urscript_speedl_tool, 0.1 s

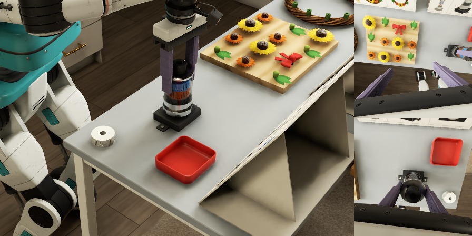R 25 780 1144, 0 100 0, -68 0 -73, 67. L 149 630 1394, 0 100 0, -40 0 -92, 128. Camera 889, 2 61 79, 100 -3 0

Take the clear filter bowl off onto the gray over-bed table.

speedl(in_tool([-0.010, 0.002, -0.012, 0.00, 0.00, -2.08]), a=5) # right
rq_move(140) # right
speedl(in_tool([0.000, -0.001, 0.000, 0.00, 0.00, 0.00]), a=5) # left
rq_move(0) # left
